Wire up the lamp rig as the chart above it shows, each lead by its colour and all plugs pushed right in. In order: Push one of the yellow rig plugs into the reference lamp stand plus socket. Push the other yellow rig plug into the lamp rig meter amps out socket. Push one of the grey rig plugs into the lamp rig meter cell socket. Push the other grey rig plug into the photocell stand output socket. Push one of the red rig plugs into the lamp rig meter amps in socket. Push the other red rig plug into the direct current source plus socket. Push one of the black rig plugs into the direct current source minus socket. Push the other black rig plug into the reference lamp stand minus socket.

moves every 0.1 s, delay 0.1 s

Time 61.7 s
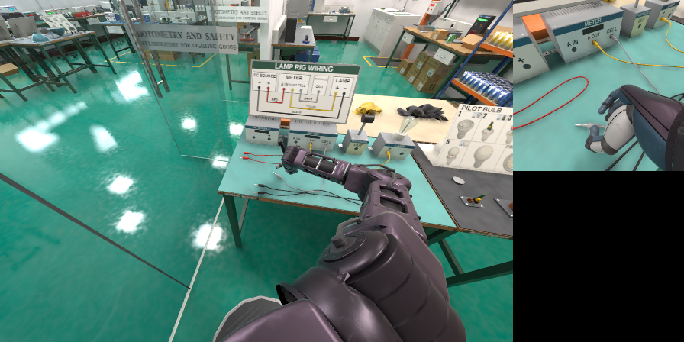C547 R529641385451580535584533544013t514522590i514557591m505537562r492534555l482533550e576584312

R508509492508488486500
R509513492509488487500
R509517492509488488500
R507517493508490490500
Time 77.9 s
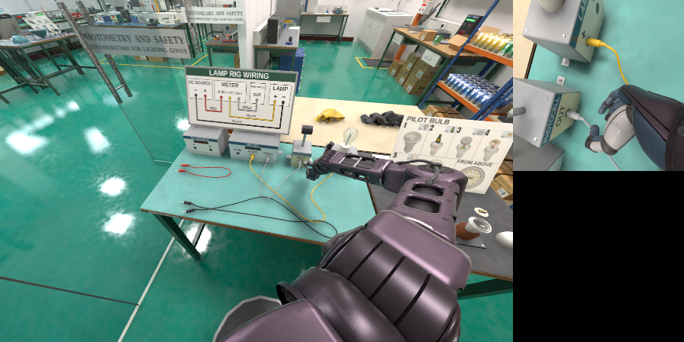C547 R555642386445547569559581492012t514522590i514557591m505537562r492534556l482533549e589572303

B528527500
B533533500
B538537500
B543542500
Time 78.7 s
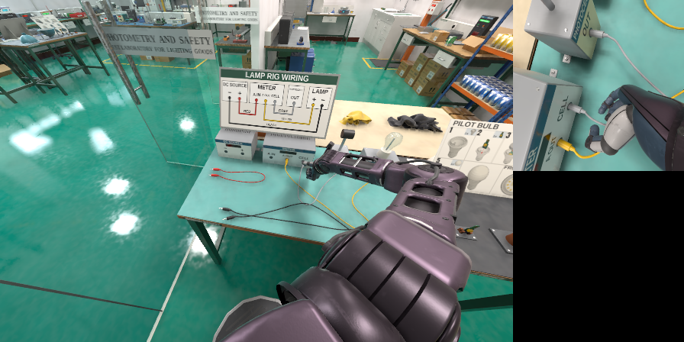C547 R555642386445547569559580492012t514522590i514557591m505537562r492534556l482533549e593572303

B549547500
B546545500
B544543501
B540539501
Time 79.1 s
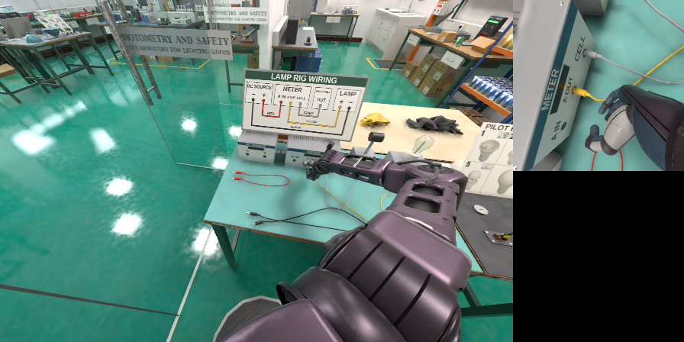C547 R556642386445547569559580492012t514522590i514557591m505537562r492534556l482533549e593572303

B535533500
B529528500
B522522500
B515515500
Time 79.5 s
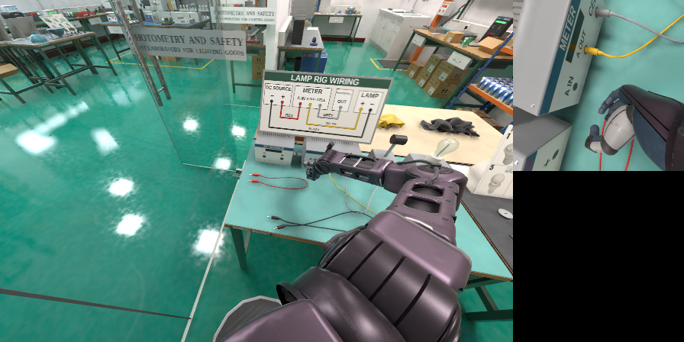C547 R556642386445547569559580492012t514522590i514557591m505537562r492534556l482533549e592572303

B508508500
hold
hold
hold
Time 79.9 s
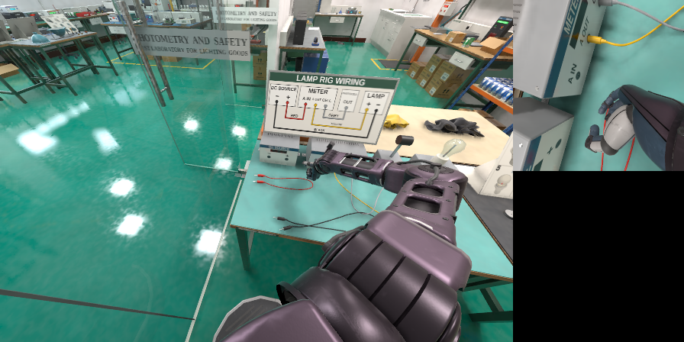C547 R556642386445547569559580492012t514522590i514557591m505537562r492534556l482533549e589572303

hold
hold
hold
hold
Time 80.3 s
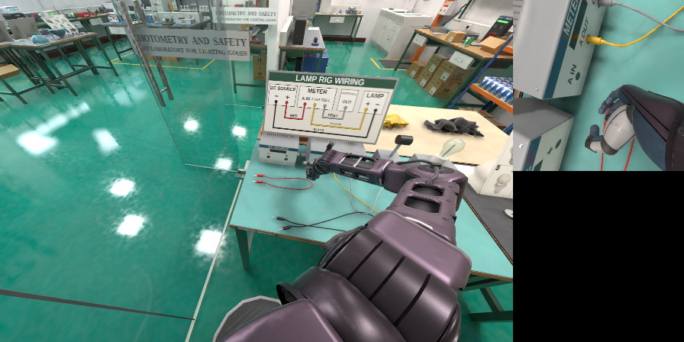C547 R555642386445547569559580492012t514522590i514557591m505537562r492534556l482533549e589572303

hold
R495497496500496498500
R491495493500492495500
R487493491499487493500
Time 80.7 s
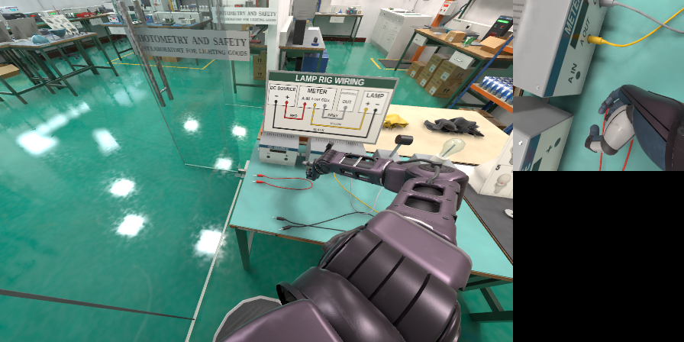C547 R554641386444548567560580494012t514522590i514557591m505537562r492534556l482533549e589572303

R485492490499485491500
R483492490500483490500
R482493491501483490500
R483495493501483491500
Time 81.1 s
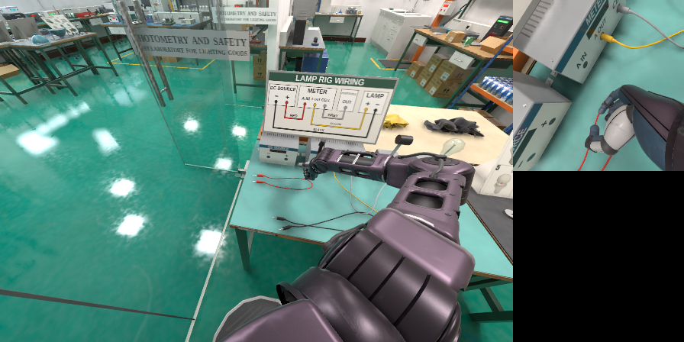C547 R549639382437556555570571507012t514522590i514557591m505537562r492534556l482533549e589568304

R483496495501483491500
R484498496502482491500
R484498497503483491500
R484499498504483491500
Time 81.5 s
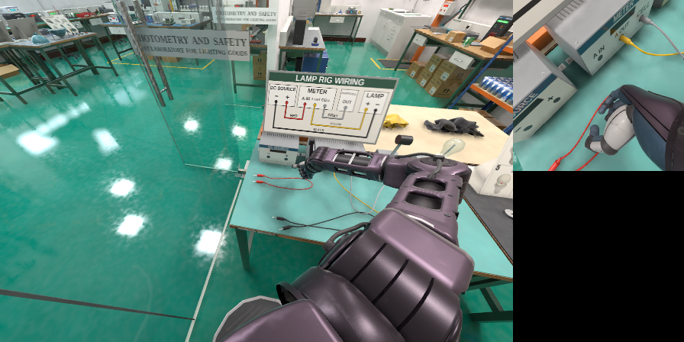C547 R542638380434563541574562526012t514522590i514557591m505537562r492534556l482533549e589568305

R483500498504483491500
R484500499504483491500
R484501500504483492500
R484502501505483492500
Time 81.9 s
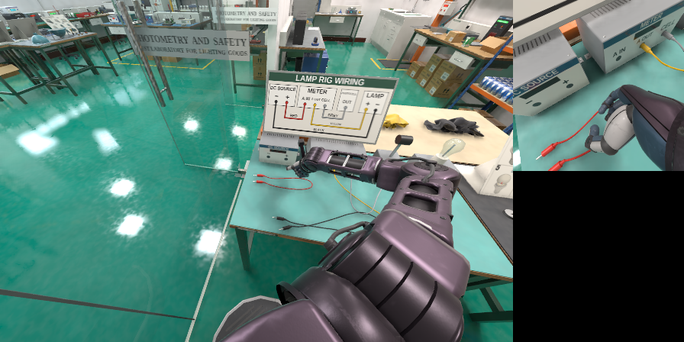C547 R536638379434569528573551546012t514522590i514557591m505537562r492534556l482533549e587572305

R484502501506483492500
R485503501507483492500
R485503501507483493500
R485503502507483494500
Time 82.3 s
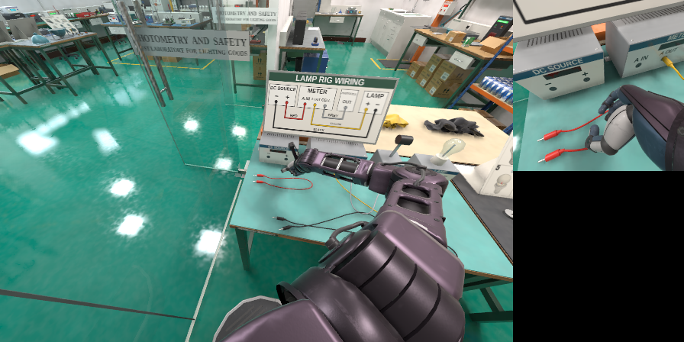C547 R530640379436574519565539566012t514522590i514557591m505537562r492534556l482533549e585576306

R484503502507484494500
R484504503508484494500
R485506504508483494500
R485507505508483495500
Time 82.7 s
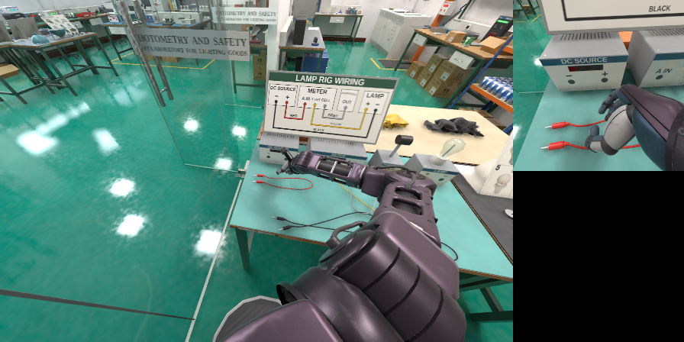C547 R525641380439578512551527582012t514522590i514557591m505537562r492534556l482533549e583580307

R486508506509483496500
R486508508509483496500
R486510509509483496500
R486511510509483497500
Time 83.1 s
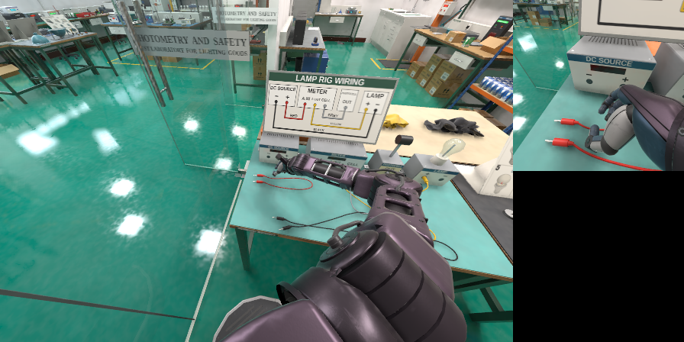C547 R519645383442581507531514594012t514522590i514557591m505537562r492534556l482533549e580584308

R487512511510484498500
R489510510508486499500
R492508508506490499500
R496504505504495499500
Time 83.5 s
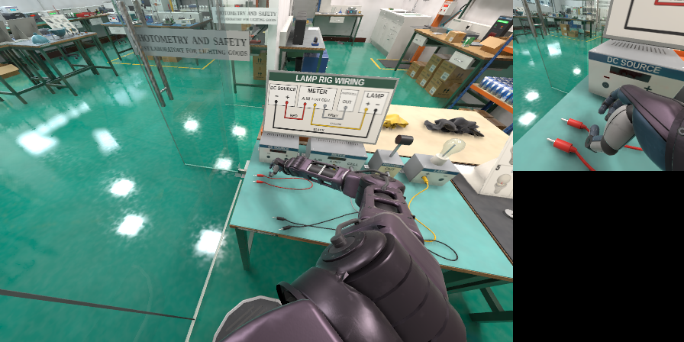C547 R515650387442582504511502599012t514522590i514557591m505537562r492534556l482533549e574588311

hold
hold
hold
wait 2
R499499498
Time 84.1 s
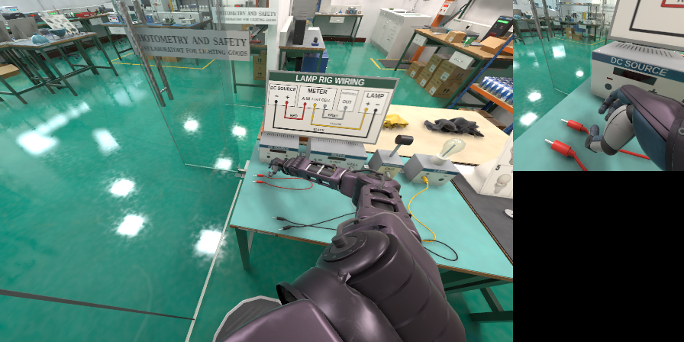C547 R514650388443582505508500600012t514522590i514557591m505537562r492534556l482533549e573588312

hold
hold
hold
R490506501
R481513503500501499500
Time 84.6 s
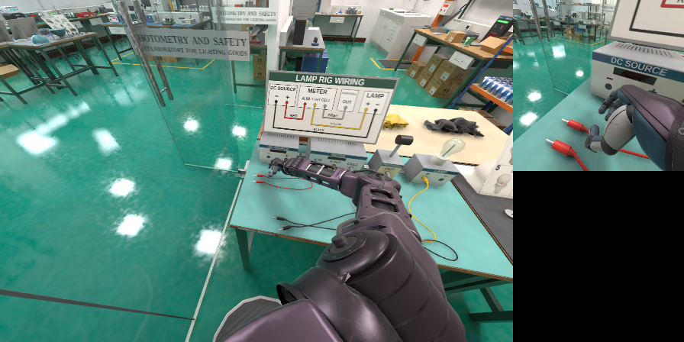C547 R514650388443582505508500600012t514522590i514557591m505537562r492534556l482533549e573588312

R477520503
R481522503500502499500
R489518501
R495513499
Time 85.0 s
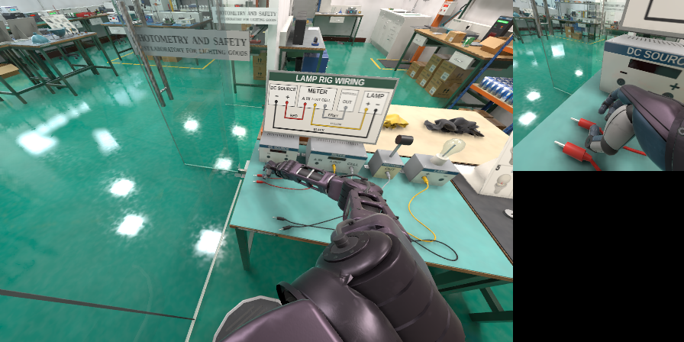C547 R507657389444582505509500600012t514522590i514557591m505537562r492534556l482533549e565595313

R499507498
hold
hold
hold
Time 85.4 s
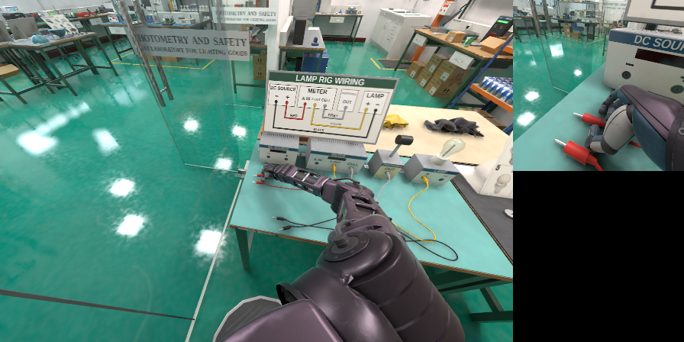C547 R506661389444583506510500600012t515522590i514557591m505537562r492534556l482533549e562598312

Rt500505500i501495500
R500499498
Ri501495500
R500499498i500495500
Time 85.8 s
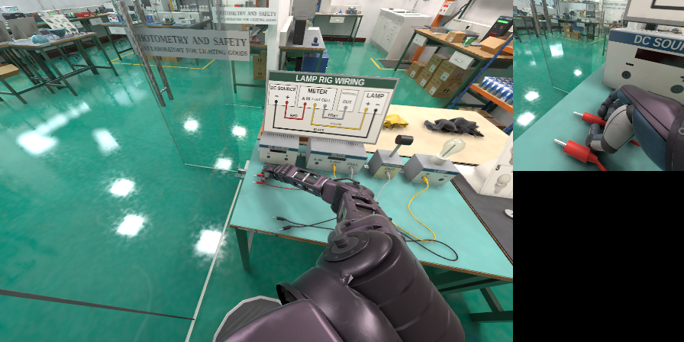C547 R506661389444583506510500599007t515525590i515554592m505537562r492534556l482533549e562598312

Rt500501500i500495500
Rt500501500i500495500
Rt500501499i501497498
Rt501511494i502490493m500500498r500500498l501500499
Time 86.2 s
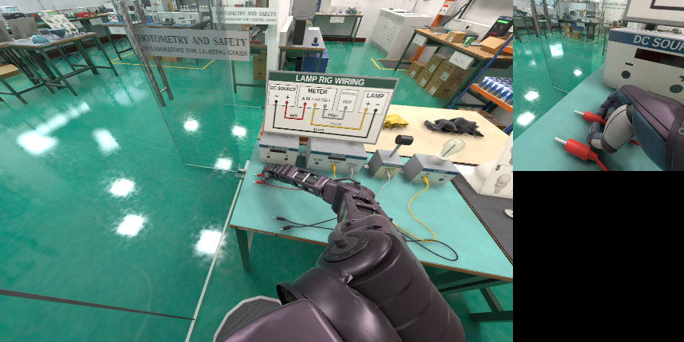C547 R506661389444583506510500599004t515526591i515549592m505537562r492534556l482533549e563598312

R499496499t502519489i504483488m500500497l501500498
R499490499t503520487i504482487r500500497
R499479498t503521487i504481487m500500497l500500498
R499470497r500500498l500500498e515484502
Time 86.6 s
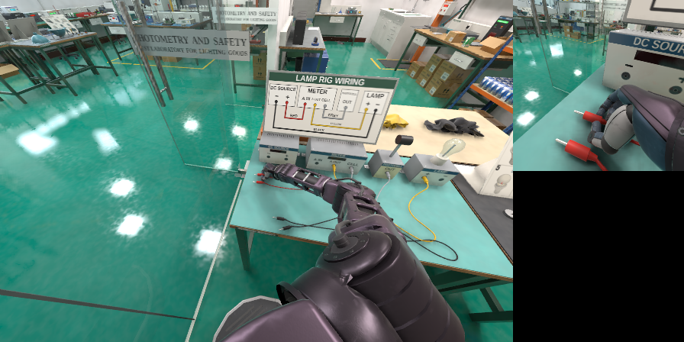C547 R506659389444583506510500600001t514528589i516548591m505537560r492534554l482533548e563597312

R499463496t503517491i504483490m500500497r500500498
R499464497t502513493i502487492r500500498l500500498
R499476497t502515492i503485491m500500497r500500498
R498489498t503517490i504483489r500500498l500501498
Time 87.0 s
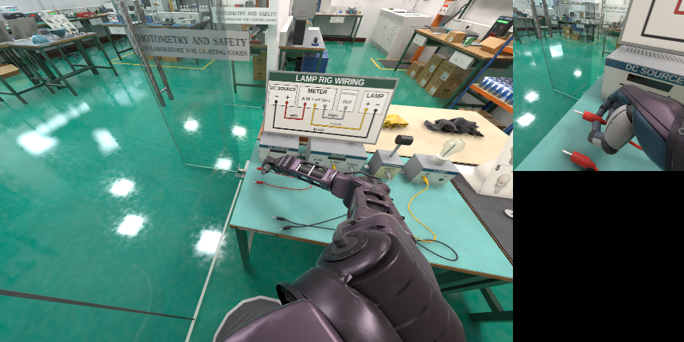C547 R506647388444583506510500599001t515528590i516548592m505537556r492534551l482533546e569591313

Ri503483488m500500498r500500498
Rm500501498r499500498l500501498
Rr499501498
R500499499
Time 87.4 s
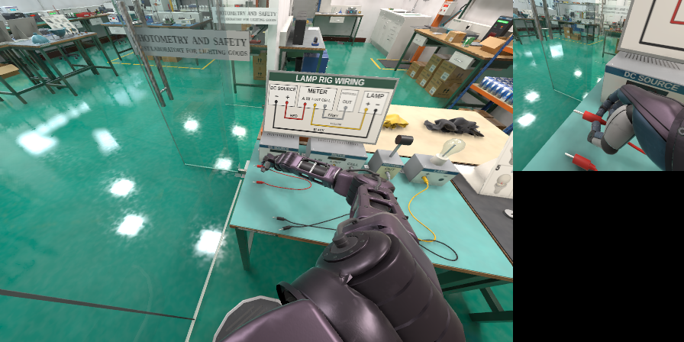C547 R506644388444583506510500599001t515528590i515547592m506537554r492534549l482534544e570590313

R504497496498504500500
R509494491497508500500
R516492487495513499500
R520490485494516500500t503518489r500501499
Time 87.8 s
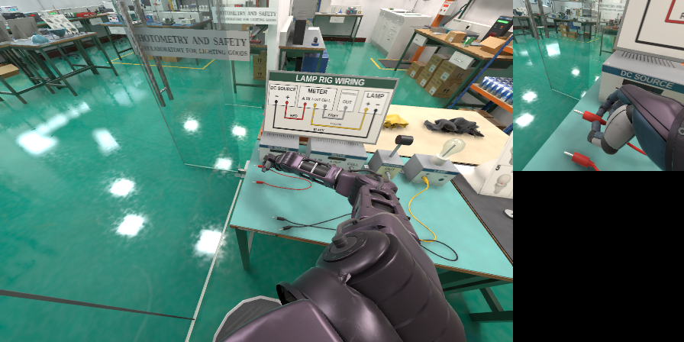C547 R507643387444583507515502599002t515528590i515547592m505538553r491535548l482535543e572589312

R522490486493518500500t503519488i504482487
R522492487492519501500t503521486i505481485
R522494490492519501500r500501500
R523496491493519502500
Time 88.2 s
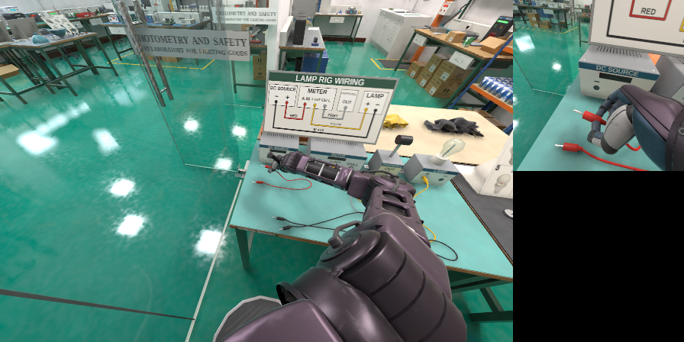C547 R516640382446583512537511592001t515528590i515547592m505538553r491535547l482535543e578586309

R523497492493518502500
R523497493493518503500
R523498495493519503500
R524500496494519503500
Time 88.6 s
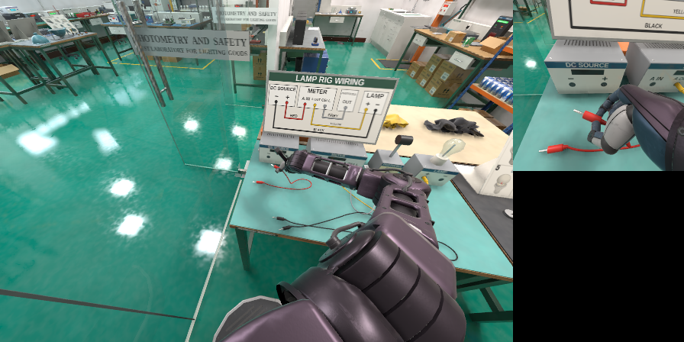C547 R525639379447583518559521578001t515529590i515548592m505538553r491536547l482535543e582582307

R524501496494518504500e507488499
R525501497494518505500e507487499
R525501498494519505500e506488499
R525502498495519505500
